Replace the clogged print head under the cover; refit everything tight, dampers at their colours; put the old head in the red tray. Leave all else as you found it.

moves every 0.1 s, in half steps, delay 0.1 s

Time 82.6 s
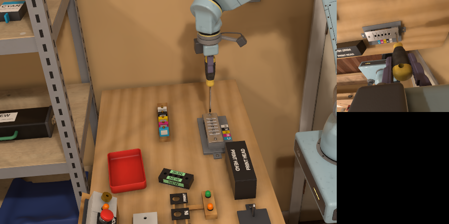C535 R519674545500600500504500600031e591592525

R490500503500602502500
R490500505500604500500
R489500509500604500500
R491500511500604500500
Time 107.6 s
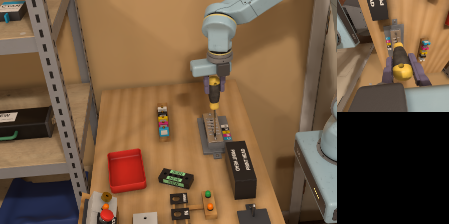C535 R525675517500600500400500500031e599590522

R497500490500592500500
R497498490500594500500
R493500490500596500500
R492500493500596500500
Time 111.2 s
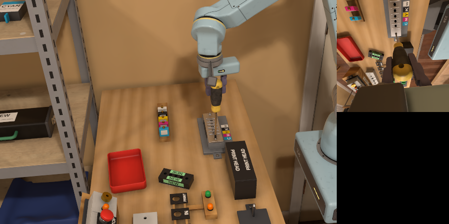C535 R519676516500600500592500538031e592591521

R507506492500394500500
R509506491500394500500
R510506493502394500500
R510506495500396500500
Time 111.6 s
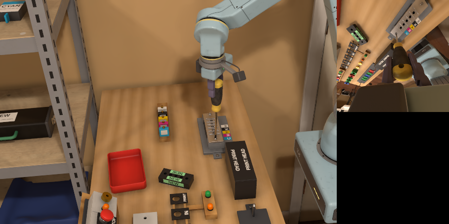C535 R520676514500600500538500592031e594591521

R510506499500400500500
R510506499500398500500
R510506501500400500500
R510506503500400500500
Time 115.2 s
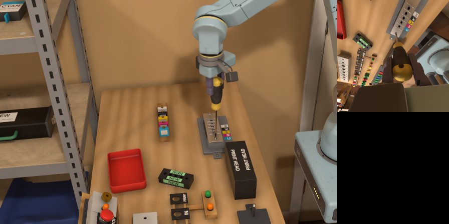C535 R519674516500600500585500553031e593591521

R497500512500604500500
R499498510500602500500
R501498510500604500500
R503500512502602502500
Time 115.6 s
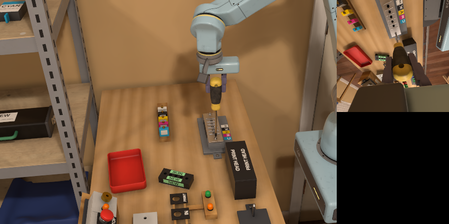C535 R518674518500600500597500477031e593591520

R507500512502602502500
R509500509500604500500
R508500507498606500500
R508500505500596502500
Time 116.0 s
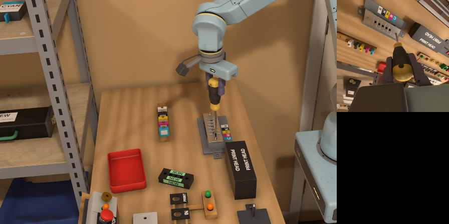C535 R520674520500600500554500416031e594591519

R508500503500560502500
R504504500500522500500
R500510500
R498514500500492500500
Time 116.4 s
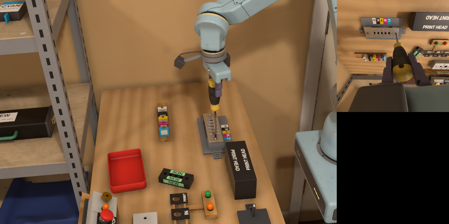C535 R521676521500600500529500404031e594591519

R496508498500456500500e493502510
R492506495500418498500
R490506493500400498500
R491506491500396498500
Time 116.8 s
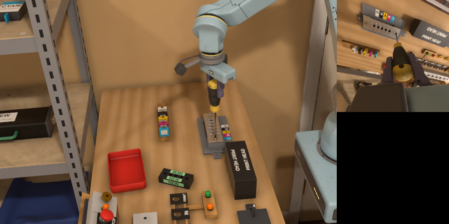C535 R519676520500600500571500430031e593591520

R495506490500394498500
R497506490500396498500
R499506488500394500500
R499506488500396498500
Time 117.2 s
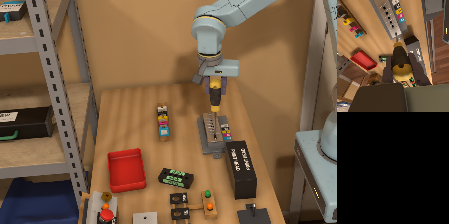C535 R518676518500600500600500500031e592591521

R501506488500394498500
R505506490500394500500
R507506490500394500500
R507506492500396500500
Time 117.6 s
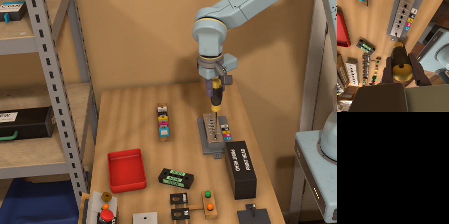C535 R519676515500600500571500570031e593591522

R510506493500394500500
R512506497500398500500
R510506497500398500500
R510506499500400500500
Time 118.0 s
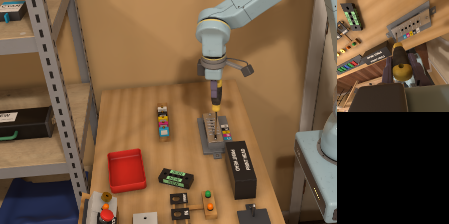C535 R522676514500600500502500600031e594591522

R510506501500400500500
R510506505500398500500
R508506507500400500500
R508506507500402502500
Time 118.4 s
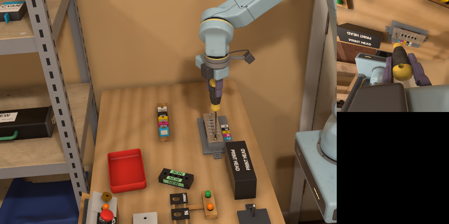C535 R524676515501600500428500569031e596590523

R507506510500404502500
R505506510500402500500
R501506510500404500500
R501506510498400500500
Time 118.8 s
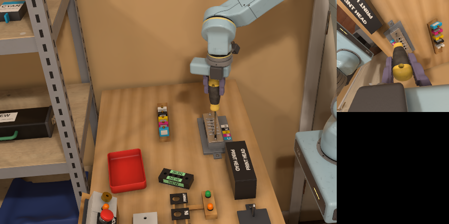C535 R525676517501600501401501514031e598590523

R499506512498408500500
R498506506498446500500
R500506502500478502500
hold
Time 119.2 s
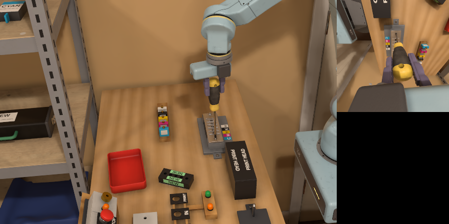C535 R525676519500600500404500472031e598590524

hold
R498496500
R498488498498506500500
R500488494498540500500
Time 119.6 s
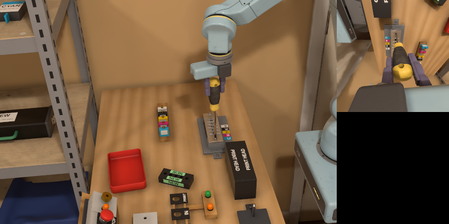C535 R525675518500600500404500473031e599590524

R499496492500574500500
R499500490502590500500
R497500490500592500500e498502502
R495498490500594500500e496502504
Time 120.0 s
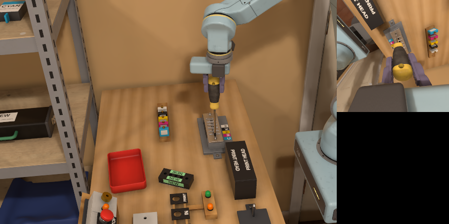C535 R525674516500600500406500534031e598590523

R494500492500596500500
R493500490500594500500
R492500493500596500500
R490500495502598500500
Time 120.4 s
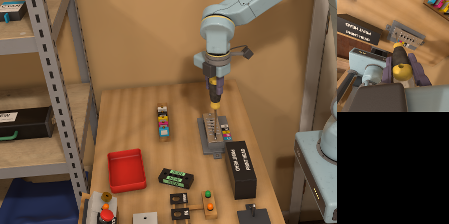C535 R523674515500600500452500588031e597590523

R488500497502598500500
R488500499500598500500
R488500503500600500500
R490500503500602502500
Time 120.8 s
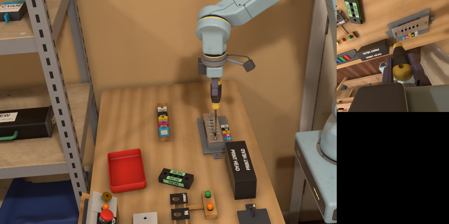C535 R521674514500600500524500597031e594591522

R490500505500602502500
R492500506500602500500
R493500508500604500500
R495500510500604500500
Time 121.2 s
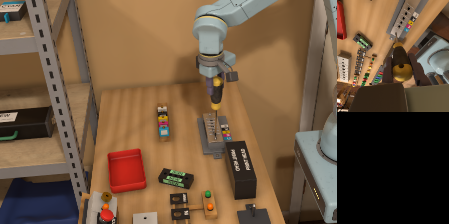C535 R519674516500600500585500552031e593591521

R497500512500602500500
R499500512500602500500
R501500512500604502500
R503500512500602502500
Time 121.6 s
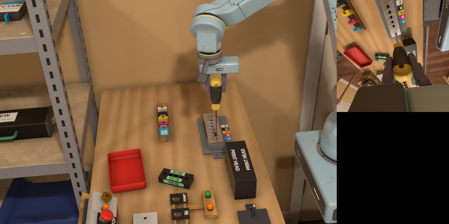C535 R518674519500600500595500469031e593591520

R507500512500602500500
R509500509500604500500
R508498507500604502500
R508498505500596502500
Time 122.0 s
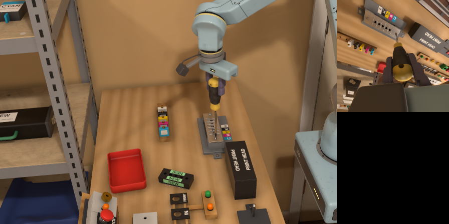C535 R520674520500600500554500416031e594591519

R506502504500562500500e504498506
R504504500
R500510502
R500512498500492500500
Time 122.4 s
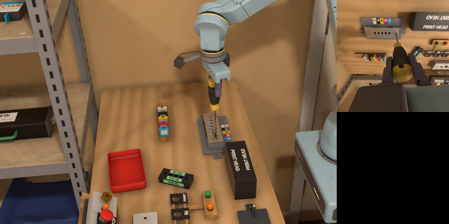C535 R521676521500600500530500405031e594591520

R496510496500458500500
R492506495500418500500
R490506493500400498500
R492506493500396498500
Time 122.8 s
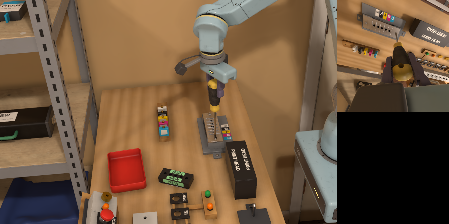C535 R519676520500600501571500430031e593591521

R493506490498394498500
R495506488500394498500
R499506488500396500500
R501506488500396500500
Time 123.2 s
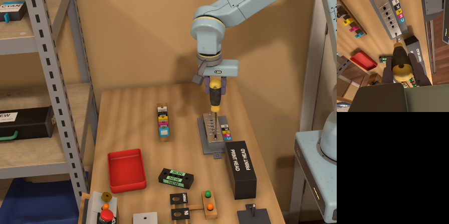C535 R518676518500600500600500501031e592591521

R501506488500396498500
R503506490500396498500
R507506492500394500500
R509506491500394500500
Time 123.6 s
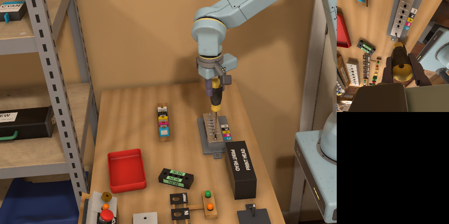C535 R519676515500600500570500571031e593591522

R510506493500396500500
R510506495500398500500
R512506497500400500500
R510506499500398500500
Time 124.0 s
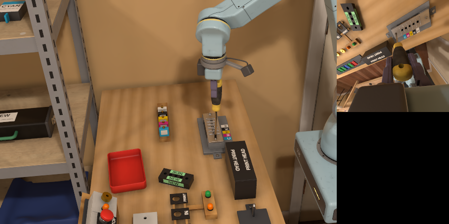C535 R521676514500600500502500600031e594591522

R510506503500398500500
R510506505500402500500
R508506507500402500500
R508506507500404500500
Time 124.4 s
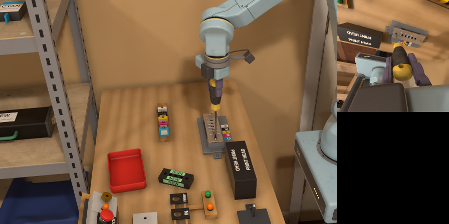C535 R524676515500600500434500575031e596590523

R506506508500402500500e507500512
R505506510500402502500
R503506512498402500500
R501506512498400500500
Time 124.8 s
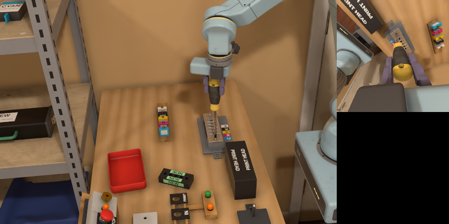C535 R525676517500600500401500514031e598590525

R499506510500408500500
R498506506500446500500
R498506502498480500500
hold
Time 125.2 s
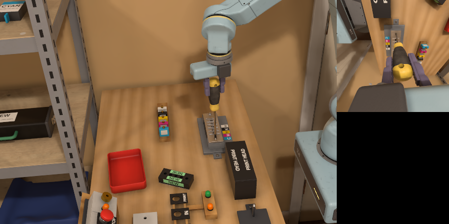C535 R525676519500600500404500471031e598590526

hold
R500496498
R500490498500506502500
R500488494500540502500
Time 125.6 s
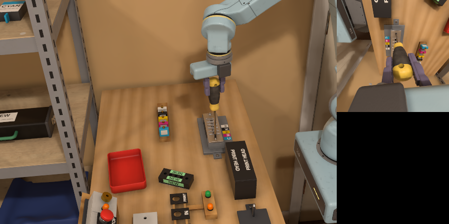C535 R525675518500600500404500473031e599590525

R499494492500576500500
R499500490500590500500
R497500490500594500500
R495500490500594500500
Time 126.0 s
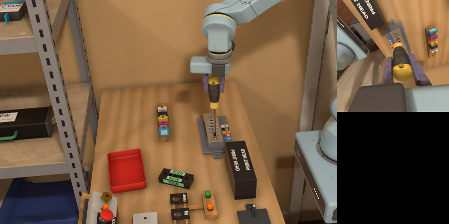C535 R525674516500600500406500535031e598590524

R493500490500594500500
R493500490500596500500
R492500493500596500500
R490500495500598500500
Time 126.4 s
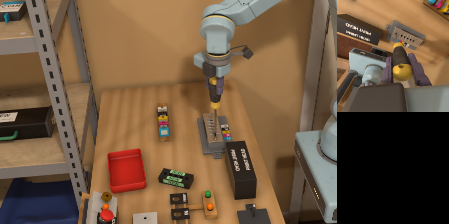C535 R523674515500600500452500588031e597590523

R490500499500598500500
R490500501500596500500
R488500501500600500500
R488500503500602500500
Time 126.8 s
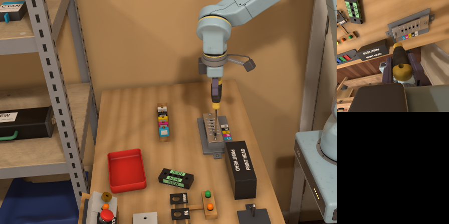C535 R521674514500600500524500597031e595591522

R488500505500602500500
R491500509500606500500e492502504
R493500508500604500500
R495500512500602500500
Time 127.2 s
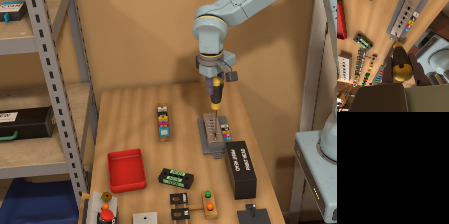C535 R519674516500600500586500552031e593591522

R497500510500602500500
R499500510500602500500
R501498512500602500500
R505498512500602500500
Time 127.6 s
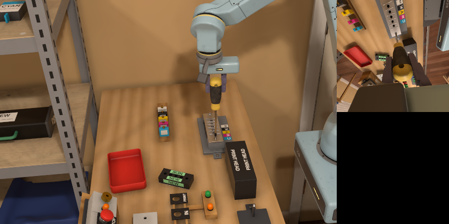C535 R518674518500600500597500477031e593591521

R507500510500602500500
R509500509502604502500
R508500507502604502500
R510500505500596500500
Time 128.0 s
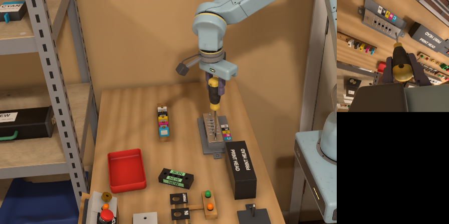C535 R520674520500600501553501415031e594591520

R506502504498558500500
R502504502500520500500
R500508500
R498512498500492500500
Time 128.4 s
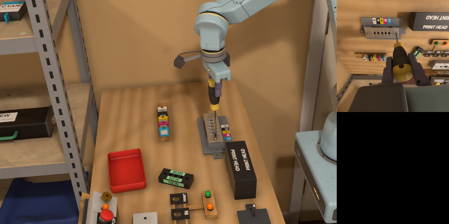C535 R521675521500600500529500404031e594591520

R496510498500456500500
R492506497500418500500
R490506493500400498500
R491506491500396498500
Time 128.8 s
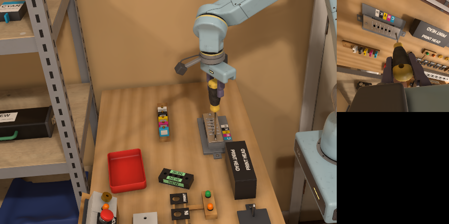C535 R519676520500600500571500430031e593591520

R493506490500394500500e493502512
R497506488500396500500
R497506488500396498500
R499506488500394498500
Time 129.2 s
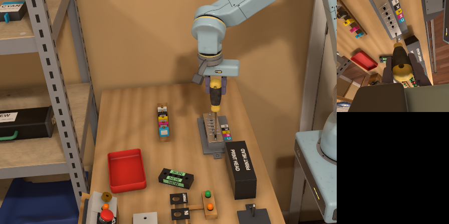C535 R518676517500600500600500500031e592591522

R503506490500394498500
R505506490500394500500
R507506490500396500500
R507506492500396500500
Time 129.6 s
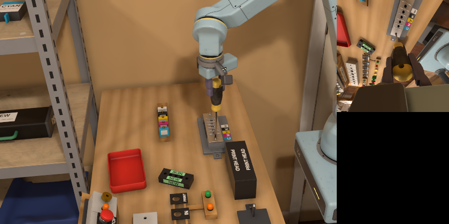C535 R519676515500600500571500571031e593591523

R510506493500394500500
R510506495500398500500
R510506499500398500500
R510506501500398500500
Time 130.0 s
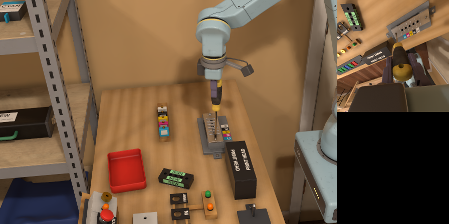C535 R522676514500600500492500600031e594591523

R510506503500400500500
R510506503500400500500
R510506505500398500500
R508506507500402500500
